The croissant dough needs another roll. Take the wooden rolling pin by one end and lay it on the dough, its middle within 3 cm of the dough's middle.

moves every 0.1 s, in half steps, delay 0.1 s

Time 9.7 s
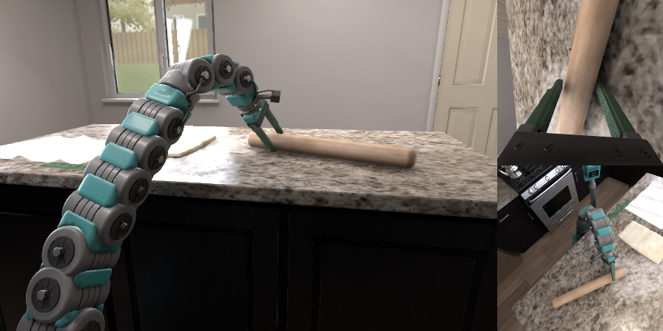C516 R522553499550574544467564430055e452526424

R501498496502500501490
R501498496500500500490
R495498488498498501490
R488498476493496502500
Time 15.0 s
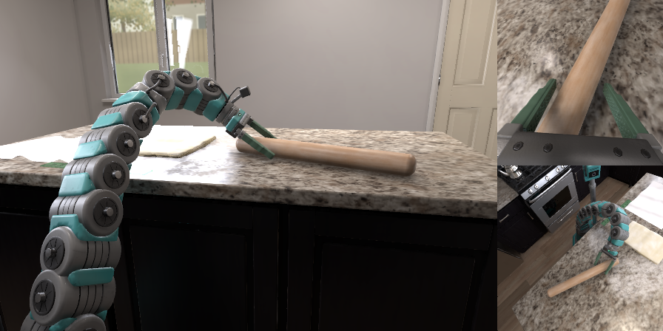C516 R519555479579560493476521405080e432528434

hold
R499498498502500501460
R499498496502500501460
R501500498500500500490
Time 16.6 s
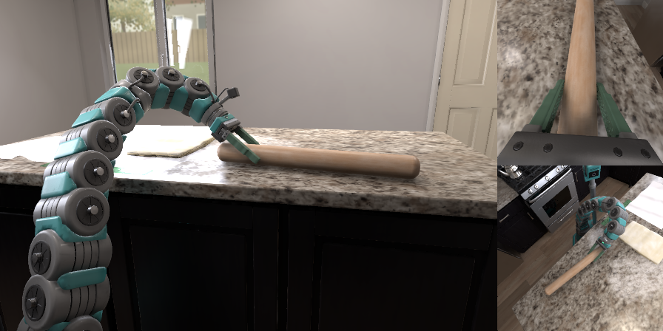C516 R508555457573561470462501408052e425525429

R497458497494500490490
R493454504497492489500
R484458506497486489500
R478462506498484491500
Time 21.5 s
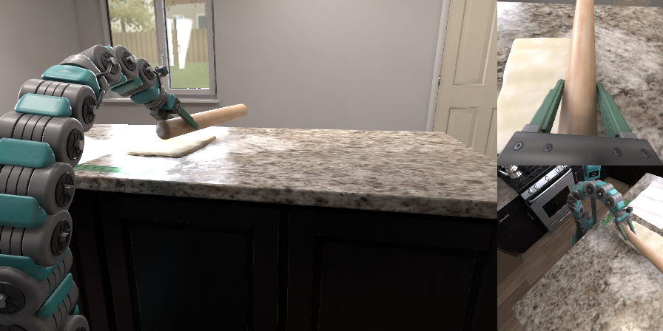C516 R453541499536560572590497457052e422514391

R450494472504476499500e512502449
R451492466504478499500e514504448
R457498469504482499500e518508455
R463504477504486499500e520510464
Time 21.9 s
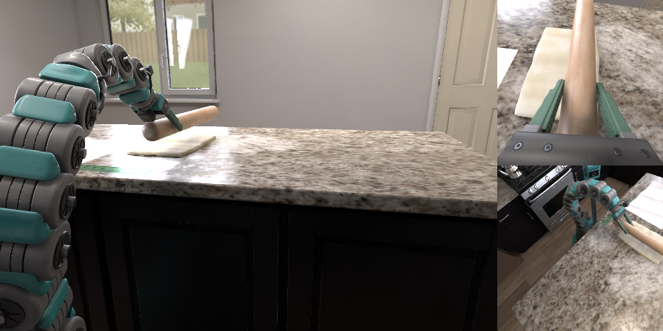C516 R442541493521561576597497476052e427514381

R471518486502490499500e513510477
R477526494502496501500e510512486
R486526498e508514492
R492520500504500499500e506510493
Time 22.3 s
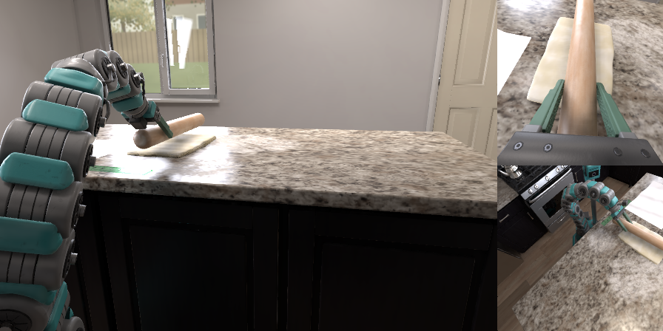C516 R436547491516563576598497482052e430516378

R496516501504498499500e505510491
R499512498e499506489
R501508498e498506491
R501502498e501502498
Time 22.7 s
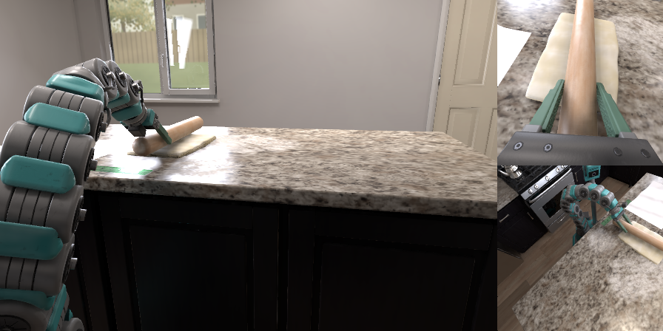C516 R435550491516561577598497482052e431517377

Re500500500
Re502500501
Re502502501
Re502502501
R501498498500500500524
hold
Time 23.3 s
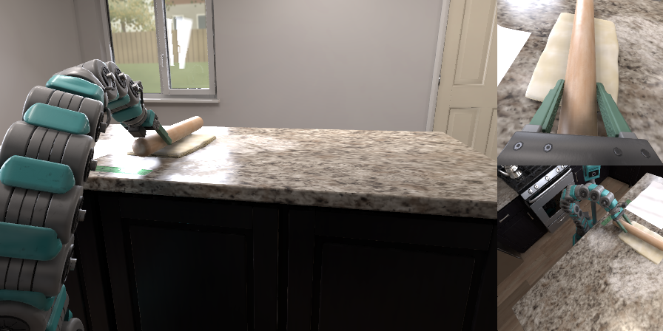C516 R435551491516561577598497482052e431518377

hold
hold
hold
hold
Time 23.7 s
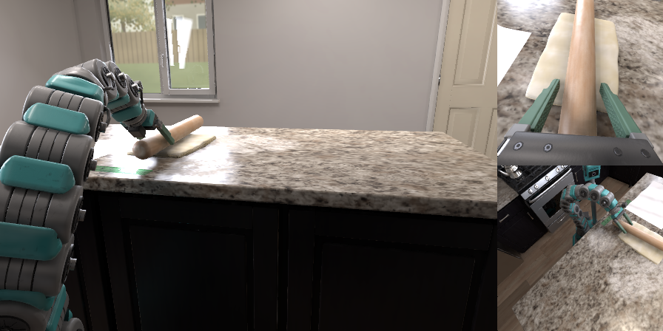C516 R435550491516561577598497482073e431518377

R501496498
R500482494503500505500
R499466489505500505500
R498452483508500502500
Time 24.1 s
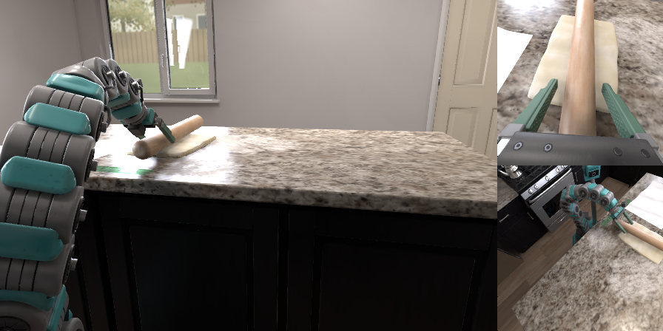C516 R435548490515561578598499482076e432517376

R497442481508500500500
R497434474511500499500
R498432470515500498500
R496430468516500496500
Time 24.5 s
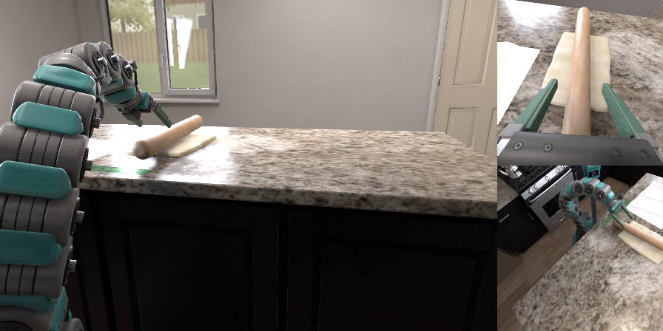C516 R434535486515555582598500482076e431515371

R496434470515500498500
R496448478511500499500
R498464483509500498500
R500482492
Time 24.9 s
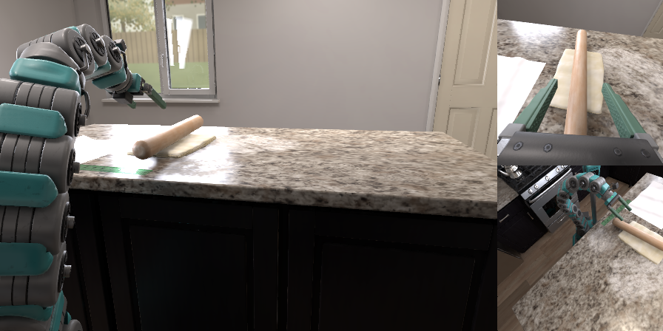C516 R433522480516546587598500482076e429514364

hold
R502498499
hold
hold
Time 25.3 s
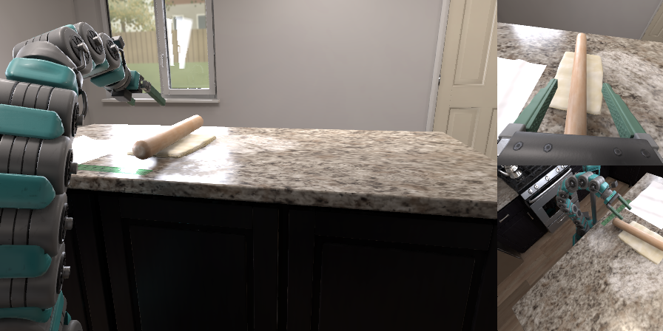C516 R433521479516545588598500482076e429514362

hold
R502500499
hold
R502500499
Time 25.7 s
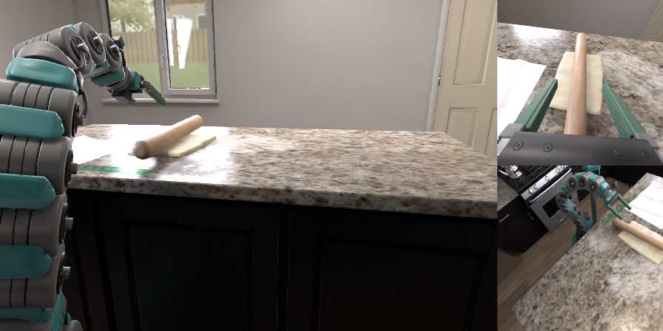C516 R433521479516545588598500482076e429514362

hold
hold
hold
hold
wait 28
done
